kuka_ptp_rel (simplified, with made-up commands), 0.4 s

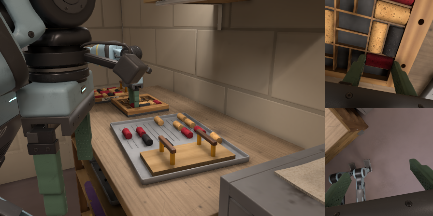R joints 144 73 -80 119 -70 112 -130, 403 -364 192, 0 0 -100, 0 -100 0, 110. L joints 132 88 -94 116 -88 92 -127, 411 467 42, 1 0 -100, 42 -91 1, 48. Torso joints 275. Base. Camera 509 -666 369, 2 95 -30, 100 -3 -2

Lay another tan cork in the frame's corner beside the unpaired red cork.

L: PTP_REL {A1 0.31, A2 -0.19, A3 0.53, A4 -0.04, A5 0.40, A6 0.75, A7 0.18}
L: GRIP(60.3)
